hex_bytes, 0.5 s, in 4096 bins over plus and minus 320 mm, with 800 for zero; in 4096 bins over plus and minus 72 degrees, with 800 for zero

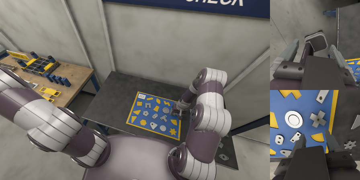R 325 804 356, -1 100 1, 99 1 -15, 60. L -426 678 210, 0 100 0, 65 0 76, 94. Base. Camera 873, 0 80 60, 100 0 0

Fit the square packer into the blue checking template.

988B5585B8047F67CD5C97FC8037FE800800800000800800800
